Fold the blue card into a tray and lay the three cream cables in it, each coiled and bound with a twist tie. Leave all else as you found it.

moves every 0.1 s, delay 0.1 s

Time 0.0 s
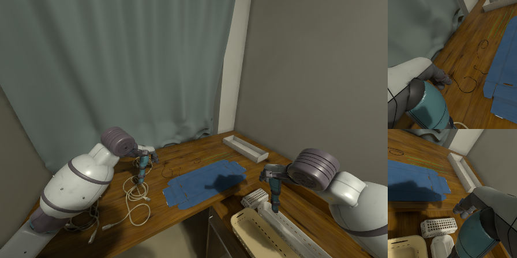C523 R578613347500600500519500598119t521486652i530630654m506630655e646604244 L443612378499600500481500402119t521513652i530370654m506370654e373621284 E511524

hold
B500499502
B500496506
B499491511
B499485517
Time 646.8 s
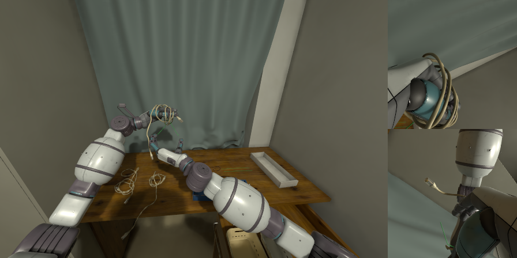C522 R468576396486475596403482481110t521493653i530623655m506623654e597625298 L475544407595486474474500404000t514451654i530441654m505437655e394615302 E500523

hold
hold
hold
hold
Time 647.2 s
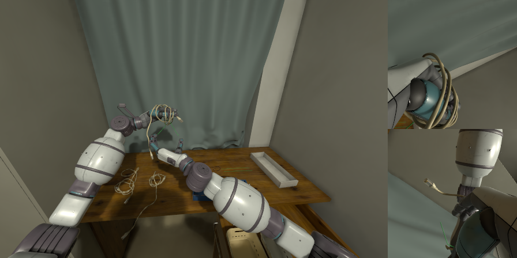C522 R468576396486475596403482481110t521493653i530623655m506623654e597625298 L475544407595486474474500404000t514451654i530441654m505437655e394615302 E500523

R499499500500501498500t500499500i500501500m500501500 L500501501500497500500
R497498501500503496500t500497500i500503500m500503500 L499502501500493500500
R497496502500504495500 L499502500500491500500
R496497501500504495500 L498502500500491500500
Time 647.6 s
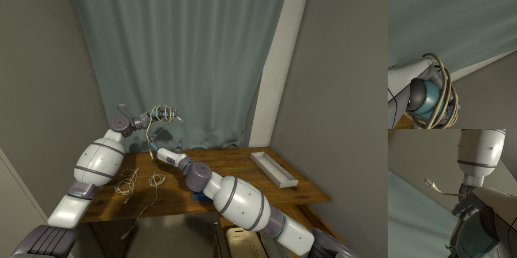C522 R467576396487476596403485483113t521491653i530625655m506624654e598622300 L475545408597486478478500402000t514451654i530441654m505437655e393616301 E500523

R497496501500504495500 L499502500500492500500
R497497502500503495500 L499503501500492500500
R498497503500503496500 L500502501500492500500
R498497505500503496500 L500502501500493500500
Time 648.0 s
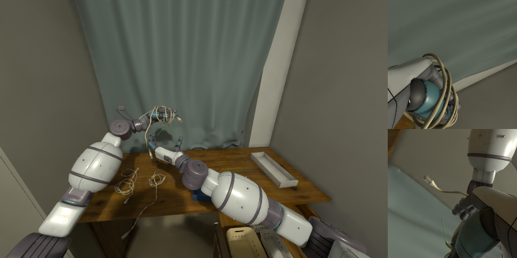C522 R466575397490476597401491488116t521490653i530626655m505626654e599616305 L474546409598486489489500401000t514451654i530441654m505437655e390618297 E500523

R497497506500503496500 L500502500500494500500
R497495508500502497500 L499501500500495500500e491498494
R497496510500501498500 L499501500500496500500e492498496
R498495512500501499500 L499500500500497500500
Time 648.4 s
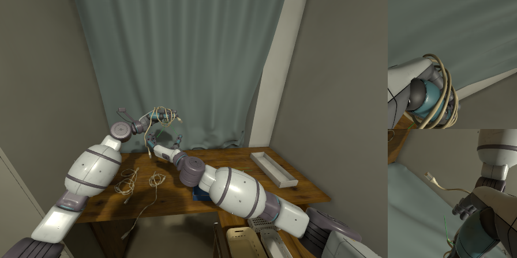C522 R465573400493476597400497492116t521490653i530626655m506626654e598611309 L474547409599486499499500400000t514451654i530441654m505437655e387619294 E500523

R498498514500501499500 L500502501500498500500
R498495515
R498495517
R498496517
